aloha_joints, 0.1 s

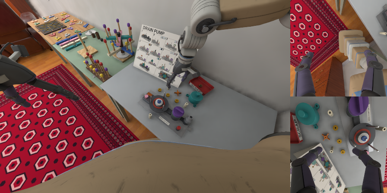R joints 114 25 -117 101 -71 17 53, 385 -249 158, 0 0 -100, -36 93 0, 77, tips 0 -50 146, 0 44 147. L joints 151 40 -122 132 -67 41 -93, 264 241 307, 0 0 -100, 0 -100 0, 126, tips 0 75 146, 0 -74 147. Torso joints 569. Base. Camera 68 -40 567, 53 -6 -84, -15 -99 -2
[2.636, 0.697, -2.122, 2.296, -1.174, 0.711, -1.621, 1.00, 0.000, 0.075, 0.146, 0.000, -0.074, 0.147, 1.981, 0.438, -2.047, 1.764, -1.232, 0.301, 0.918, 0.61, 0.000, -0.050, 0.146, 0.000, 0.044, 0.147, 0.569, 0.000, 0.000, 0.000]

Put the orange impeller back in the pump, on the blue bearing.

[2.638, 0.697, -2.123, 2.295, -1.175, 0.712, -1.624, 1.00, 0.000, 0.075, 0.146, 0.000, -0.074, 0.147, 1.956, 0.484, -2.103, 1.699, -1.209, 0.281, 0.744, 0.47, 0.000, -0.042, 0.146, 0.000, 0.032, 0.147, 0.569, 0.000, 0.000, 0.000]
